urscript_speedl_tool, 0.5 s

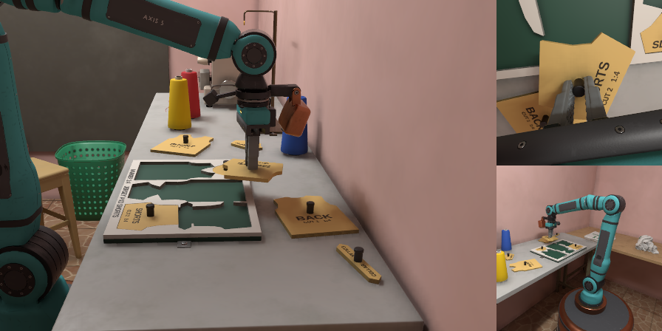R 14 344 1059, 0 100 1, -19 -1 98, 15. Camera 430, 1 32 95, 100 -2 0

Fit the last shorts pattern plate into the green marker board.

speedl(in_tool([0.085, -0.147, 0.011, 0.00, -0.01, 1.41]), a=5)
rq_move(254)
